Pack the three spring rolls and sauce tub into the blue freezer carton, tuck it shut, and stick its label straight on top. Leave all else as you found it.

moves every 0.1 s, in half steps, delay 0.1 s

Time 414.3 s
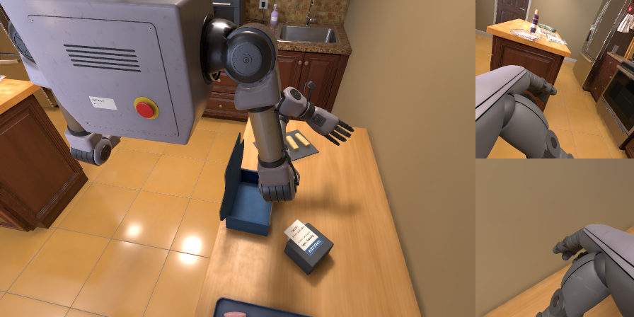C545 R588638433563561548560501420096t515488623i526605624m505606625r484606622l460602603e524630355 L373665509490556582599508507096t515512623i526395624m505394625r484394622l460398603e380633392

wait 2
Rr501490501l500498501
Rr504458494l505476507
Rr505437467l511447495
Rr503450447l512440467
Rr501479458l507463454
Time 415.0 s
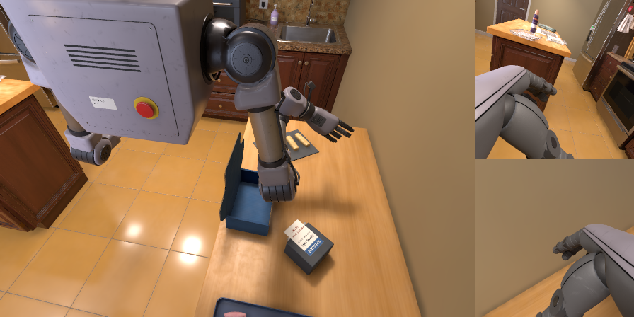C545 R588638433563561548560501420096t515488623i526605624m505606625r488561613l466573609e524630355 L373665509490556582599508506096t515512623i526395624m505394625r484394622l460398603e380633392

Rr500498478l501491467
Rr500500492l499502485
Rr500500496l500501494
R499500502500496500500t500503501i500497501m500496500r500500498
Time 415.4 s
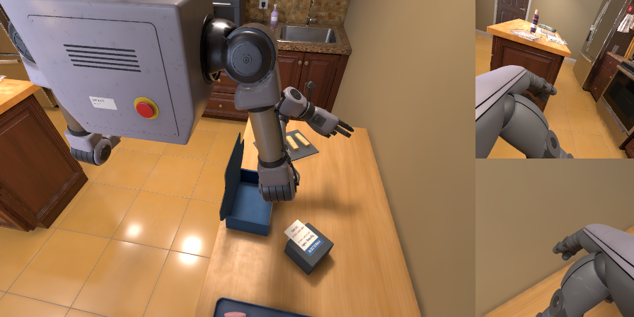C545 R588638433563561548560501420096t515488623i526605624m505606625r489540568l473538563e524630355 L373665509490556582599508506096t515512623i526395624m505394625r484394622l460398603e380633392

R495498504498488501500t500507501i499493501m500493500
R491498507496478501500t500510501i499490501m500490500l500500499
R490496509495472504500t500511500i499490500m500490500
R489496512495468504500t500510500i499491500m500489500
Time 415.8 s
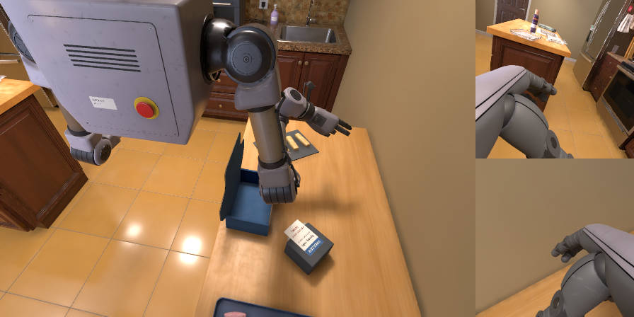C545 R587637433559562552566500425088t515495624i525598626m505599625r489540566l473537560e525629352 L373665509490556582599508506096t515512623i526395624m505394625r484394622l460398603e380633392

R487496514497466503500t500510500i499490500m500489500
R487496514497464503500t500510500i499490500m500489500
R487494512494464502500t500506500i499490500m500490500
R489494512494464502500t500505500i500497500m500495500
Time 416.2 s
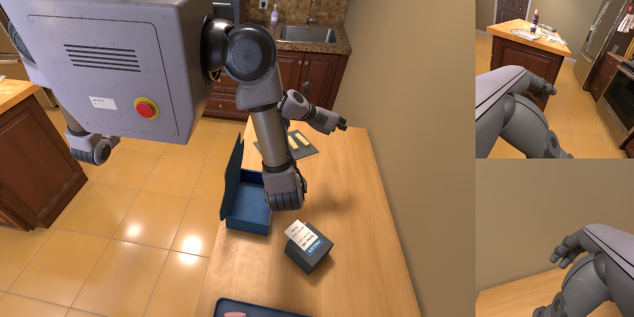C545 R584637437544565562582500443062t515508624i524585626m505585625r489540566l473538559e528627345 L373665509490557582599508506096t515512623i526395624m505394625r484394622l460398603e380633392

R489496513495466504500t500504500i500497500m500497500
R489496513495466504500t500504500
R487496514495466504500t500502500i500498500m500498500
R489496512497470503500t500508499i500495499m500495499r500500498l500500499
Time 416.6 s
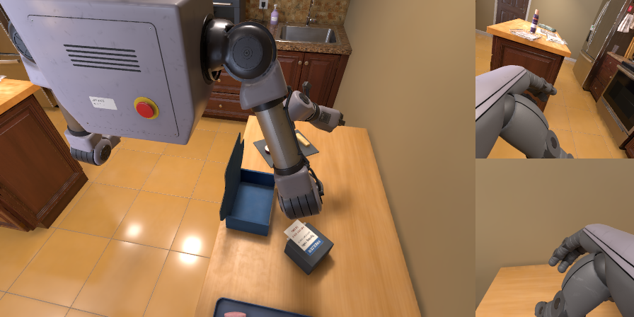C545 R581636440526569568594499465051t515513624i523579626m505579625r489540566l473538559e536621337 L373665509490557582599508506096t515512623i526395624m505394625r484394622l460398603e380633392

R492496509496478501500t500501500i500499500m500499500r500501500l500500501
R495498506498486501500i500501500m500501500r500500501l500500501
Rr500500501
hold
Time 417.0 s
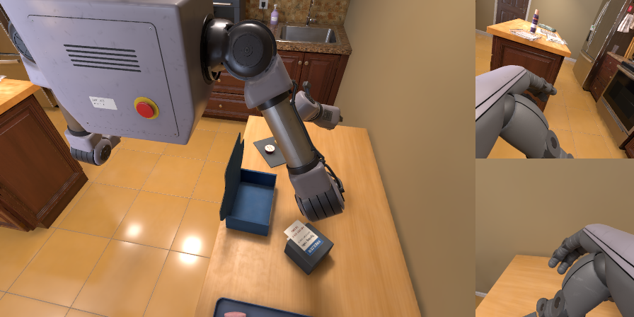C545 R579635442514571569598500481046t515516624i523577626m505577625r489540566l473538560e544614333 L373665509490557582599508506096t515512623i526395624m505394625r484394622l460398603e380633392

Rl500500499
hold
B501501498
B503505493
B506509486
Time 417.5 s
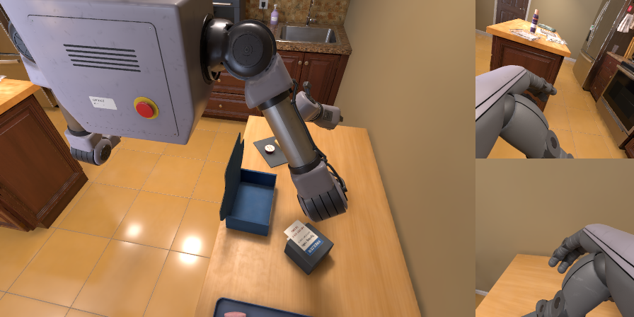C545 R579635441514571569598500481048t515515624i523578626m505578625r489540566l473538559e545614332 L373666509490557582599508506096t515512623i526395624m505394625r484394622l460398603e380633393

B510514479
B514519472
B517524464
B520528457
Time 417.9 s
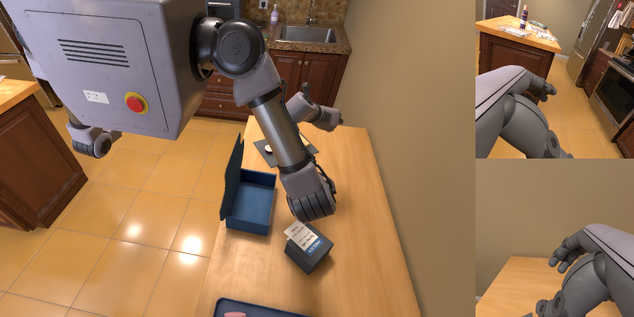C545 R578635438518571568597500475048t515515624i523578626m505578625r489540566l473538559e538614331 L377665519496556582600508500096t515512623i526395624m505394625r484394622l460398603e377633401

B523532450
B527536445
B529540440
B532543435
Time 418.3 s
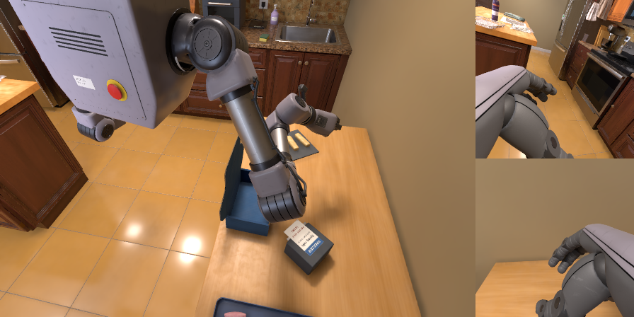C545 R575635431528571565592500461048t515515624i523578626m505578625r489540566l473538559e522613331 L389666540508556582599508485096t515512623i526395624m505394625r484394622l460398603e371633422

B534545430
B536547426
B538550422
B540552419
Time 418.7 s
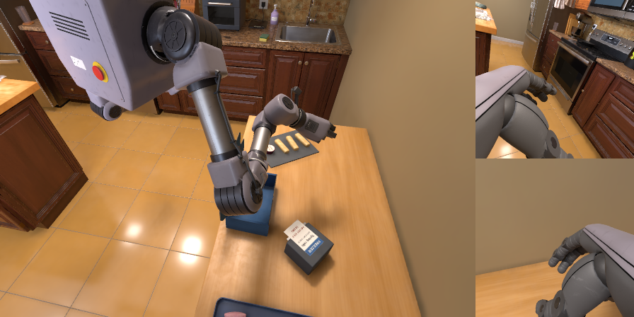C545 R570635421540571558582500443048t515515624i523578626m505578625r489540566l473538559e498613334 L410665567524556579593508465096t515512623i526395624m505394625r484394622l460398603e368633454

B542553416
B543554415
B544556412
B543556413
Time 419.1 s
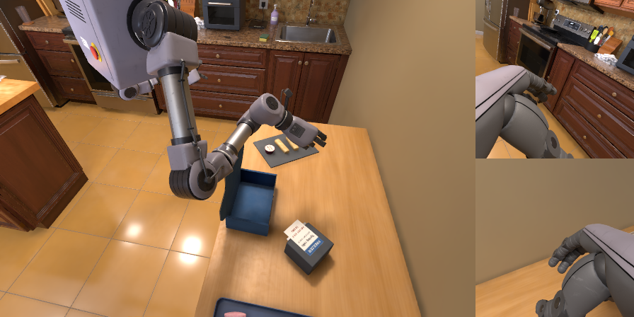C545 R561635412553571546566500425048t515515624i523578626m505578625r489540566l473538559e470613345 L442665592543556571582508443096t515512623i526395624m505394625r484394622l460398603e374633492

B544556412
B545556411
B545556411
B543555413
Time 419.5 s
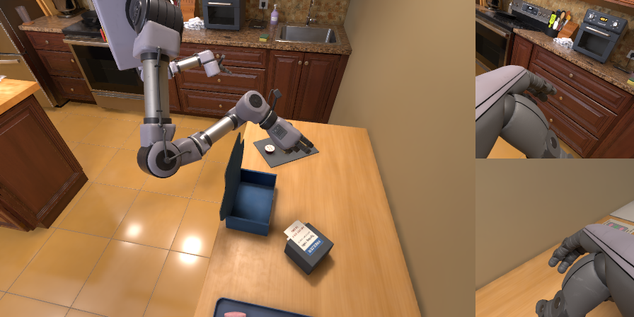C545 R550635405563571531544500410048t515515624i523578626m505578625r489540566l473538559e445613363 L480666609559556557565508425096t515512623i526395624m505394625r484394622l460398603e389633529

B541552418
B540551419
B538549423
B535547427
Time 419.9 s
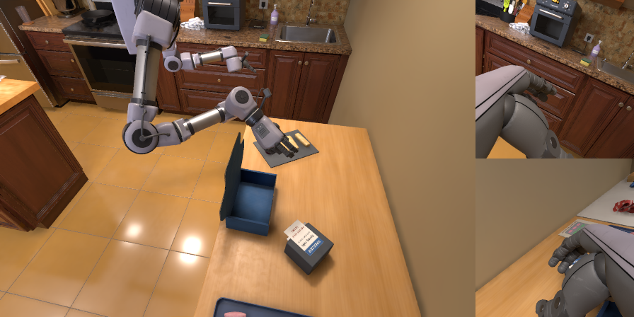C545 R538635401569571516522500402048t515515624i523578626m505578625r489540566l473538559e426613385 L519665616571556542545508411096t515512623i526395624m505394625r484394622l460398603e412633561

B534545430
B531541437
B529538441
B525535447
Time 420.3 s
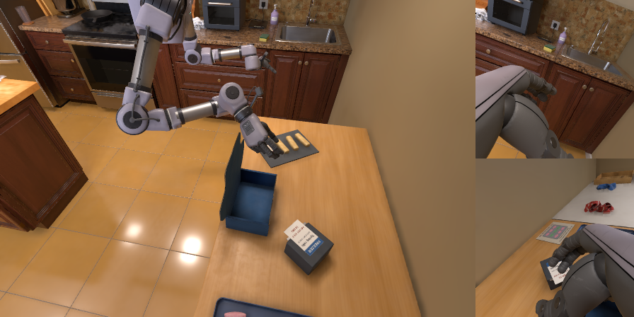C545 R528635399571571502502500400048t515515624i523578626m505578625r489540566l473538559e415613407 L551665615578556527527508404096t515512623i526395624m505394625r484394622l460398603e436633582

B522530454
B519527459
B516522466
B512518473
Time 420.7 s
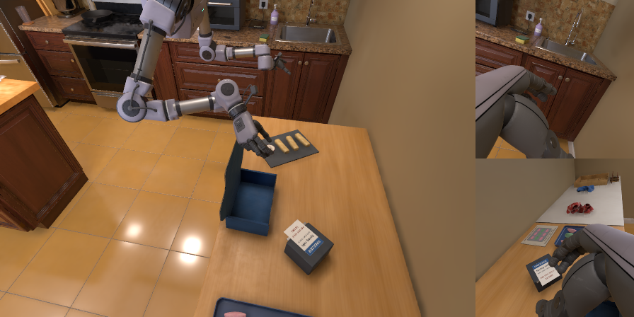C545 R521635400570571492489500401048t515515624i523578626m505578625r489540566l473538559e410614423 L572665610581556516514508401096t515512623i526395624m505394625r484394622l460398603e455633593

B509512481
B505508488
hold
hold
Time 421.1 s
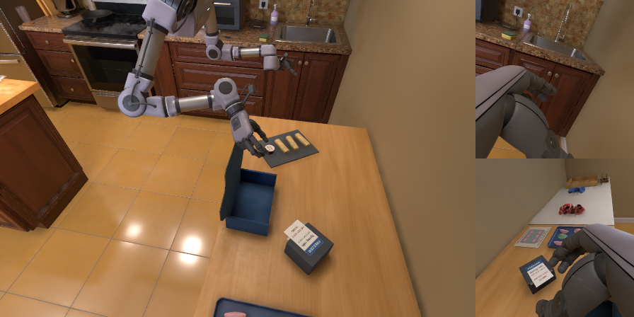C545 R519635400570571489484500401048t515515624i523578626m505578625r489540566l473538559e408614431 L580665608582556512509508401096t515512623i526395624m505394625r484394622l460398603e464633598

hold
hold
hold
R508512506502500508500
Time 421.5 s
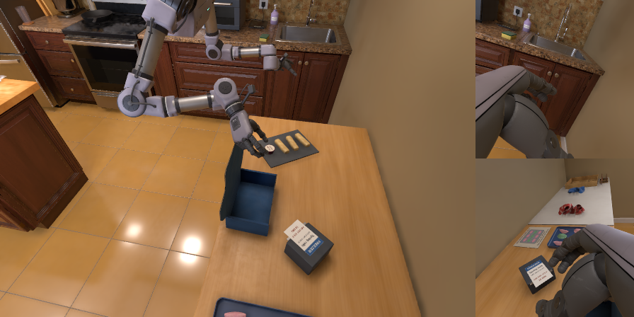C545 R518635400570571489484500401048t515515624i523578626m505578625r489540566l473538559e408614431 L580665608582556512509508401096t515512623i526395624m505394625r484394622l460398603e464633598

R518526513506500515500
R532540524510500522500
R539550528512500528500
R539558533515500531500
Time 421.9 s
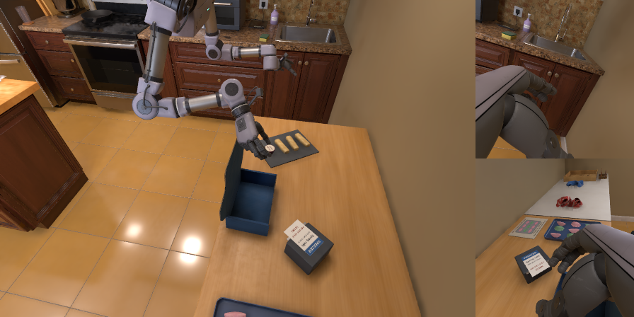C545 R522642403561579492484503401048t515515624i523578626m505578625r489540566l473538559e416622440 L580665608582557512509508401096t515512623i526395624m505394625r484394622l460398603e464633598

R532560532516498533500
R521562529516498533500
R512566528514500533500
R501570527514500533500
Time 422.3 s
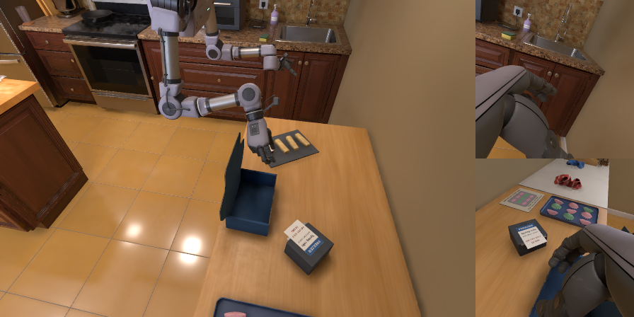C545 R528655410541591502483510402048t515515624i523578626m505578625r489540566l473538559e434631454 L580665608582556512509508401096t515512623i526395624m505394625r484394622l460398603e464633598

R495572524514500533500
R490574524516500533500
R490572524516500533500
R490570524515498531500
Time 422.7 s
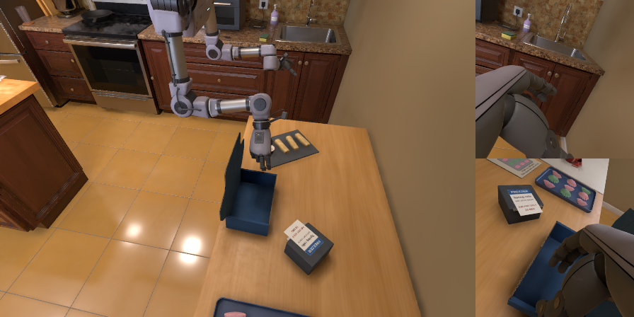C545 R526670416519597512480516403048t515515624i523578626m505578625r489540566l473538559e444633460 L580665608582556512509508401096t515512623i526395624m505394625r484394622l460398603e464633598

R492568521513498530500
R490556517509500524500
R493542512507500519500
R496522507505500511500
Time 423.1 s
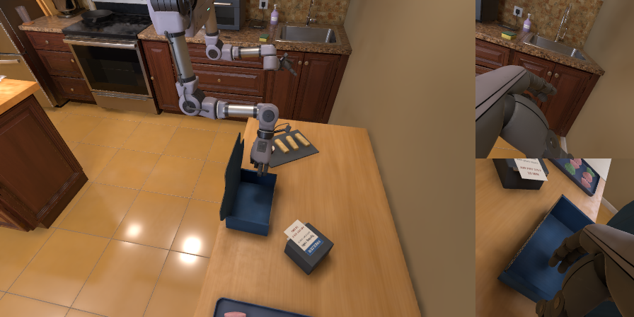C545 R523684421499598521477520405048t515515624i523578626m505578625r489540566l473538559e451633463 L580665608582556512509508401096t515512623i526395624m505394625r484394622l460398603e464633598

hold
hold
hold
R501516502t500504500i500496500m500497500 L498502507505506503500
R502530506t500505500i500495500m500495500 L496506516512514507500
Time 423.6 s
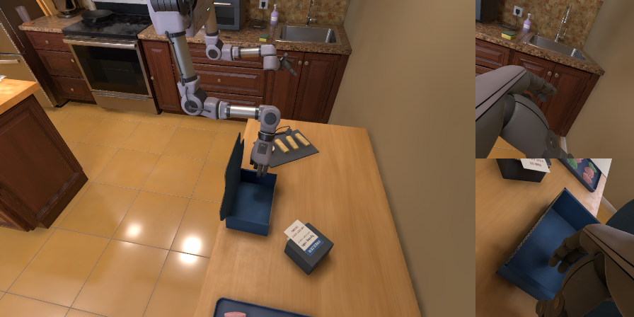C545 R522685421496597522477521405048t515515624i523578626m505578625r489540566l473538559e453632463 L580665608582556512509508401096t515512623i526395624m505394625r484394622l460398603e464633598

R500538508t500505500i499495500 L494510523519520509500
R502536506t500504500i499494500m500495500 L493512525524524510500
R499534504t500504500i499494500m500495500 L491512526524526512500
R499530504t500504500i499494500m500495500 L489512528527528513500
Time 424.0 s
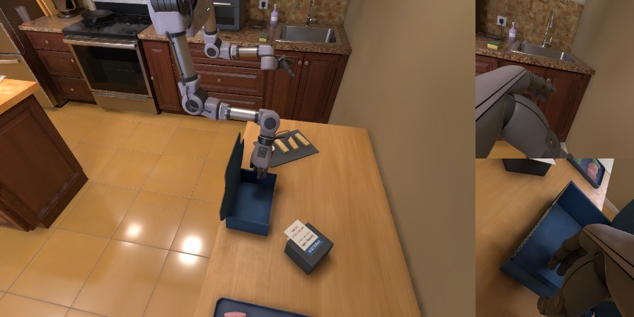C545 R523692422496597522477521405037t515520624i523572626m505573625r489540566l473538559e454633465 L579667611580560509496520402096t515512623i526395624m505394625r484394622l460398603e461631604

R499520502t500504500i499494500m500495500 L489510526527528513500
Rt500504500i499494500m500495500 L488510522525526514500
Rt500504500i499494500m500495500 L487510520525526514500
Rt500504500i499494500m500495500 L487510520524526512500
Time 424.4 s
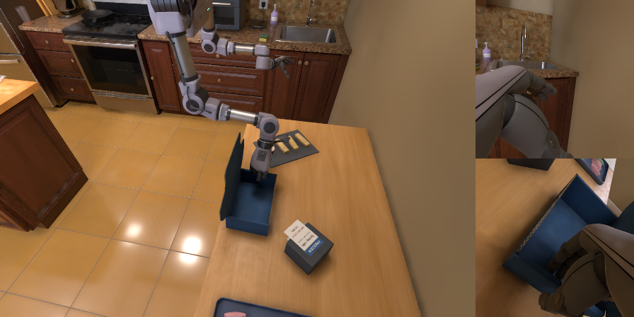C545 R523696423496597522477521405025t515525624i522564626m505566625r489540566l473538559e454633465 L576670617575566505474536411096t515512623i526395624m505394625r484394622l460398603e456628613

Rt500505500i499494500m500495500 L485510519526528511500
Rt500505500i499493500m500495500 L484510517526528511500
Rt500505500i499493499m500495500 L484510515524528512500
Rt500505500i499493499m500495500 L485510515524526512500
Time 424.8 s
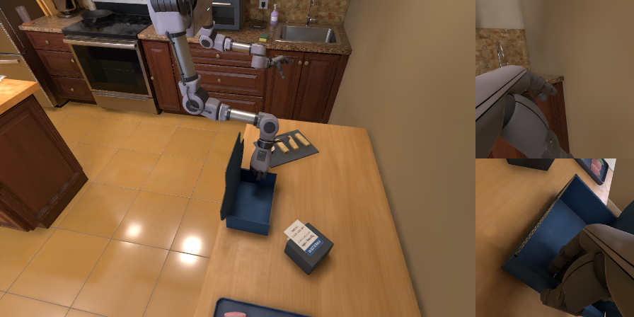C545 R522696423496597522477521405013t515531624i521557626m505560625r489540566l473538559e454633465 L573672620570572504454549426096t515512623i526395624m505394625r484394622l460398603e453624622

Rt499500500i500498499m500495500 L485508513522524510500
Rm500495500 L486508510519520509500
Rt500504499i500497499m500499500 L490504507514516506500
Rt501510498i500495499m500499499r500500499 L493502504509510504500
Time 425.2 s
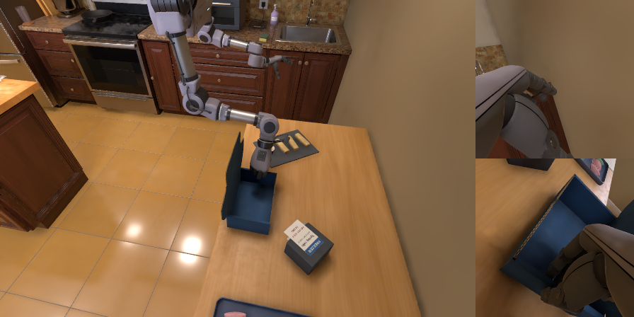C545 R522696423496597522477521405009t515531625i521554626m505554626r489540566l473538559e454633465 L570674623565576504439555443096t515512623i526395624m505394625r484394622l460398603e450620629

Rt501514496i499494498m500498497r500500497l500500498
Rt502515496i499492498m500495497 L500502500501502502500
Ri499492497r500500497l500500497
Rr500500497 L501500502500500500500
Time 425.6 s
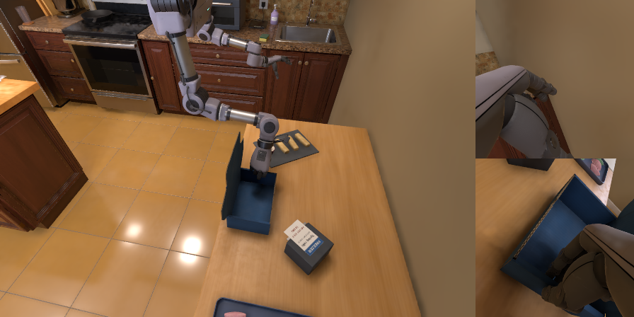C545 R522696423496597522477521405006t515533625i521554626m505555625r489540564l473538558e454633465 L569675624563577505435556449096t515512623i526395624m505394625r484394622l460398603e450619631

R500500500l500500498
Rr500500497l500500498
hold
R499500502500494500500r500501497l500501498 L496502501505506503500
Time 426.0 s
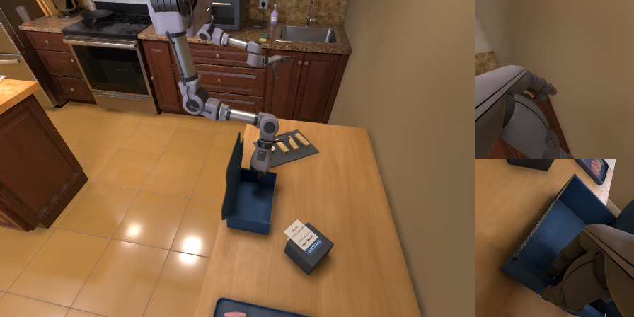C545 R523696423496597522477521405006t515533625i521554626m505554625r489540560l473538555e454633465 L569675624563577505435556449096t515512623i526395624m505394625r484394622l460398603e450619631

R495500506500486500500 L491504505512514505500
R492500509499478498500 L484506509517520508500
R491500511499472498500m500496498r500501498l500501498 L479508508521524508500
R489500512500468500500 L479508508524528510500
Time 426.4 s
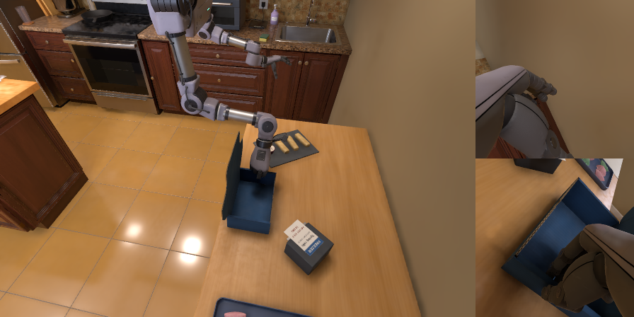C545 R522696424495598522485521403006t515533625i521554626m505554625r488541558l473538553e452633466 L567676625561579505429557459096t515512623i526395624m505394625r484394622l460398603e449616634

R489500512500464500500 L477508509524528510500
R486500510500462500500 L477508509522528510500
R486500508500462500500 L474508505522528510500
R486500508500462500500t499513496m500499500r500501500l500501499 L474508505522530510500
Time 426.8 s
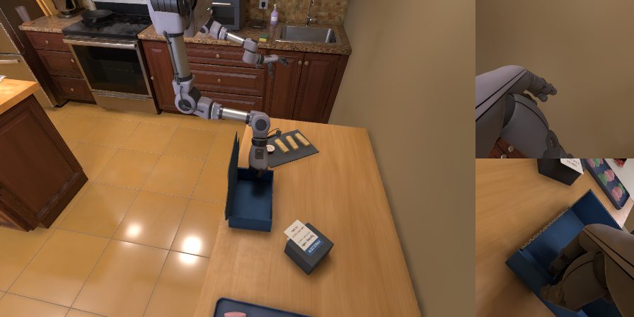C545 R519696426489598519509520403005t517533625i521555626m505552624r488542556l472539551e445633468 L562677626557582507419557483096t515512623i526395624m505394625r484394622l460398603e447611641

R485500506500462500500 L474508505522530510500
R483502505500462500500 L473508506521530508500
R482502503500462500500t497512496m500498499 L473508506521530508500
R481502499500462500500 L470508504521532508500
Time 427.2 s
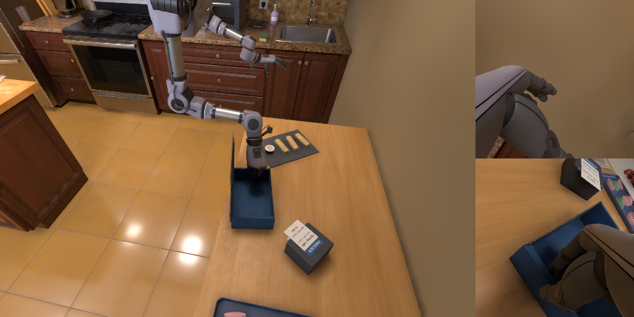C545 R516696427484598515535520409006t518533625i521556626m505552624r488543556l472540550e438633468 L557679627552585509415552510096t515512623i526395624m505394625r484394622l460398603e447604647

R481502499502462499500 L470506504521532508500
R482500495502462499500 L468506503519532509500
R481502493500460500500t495513496 L468506503519532507500
R485502490500460500500 L468506503519532507500
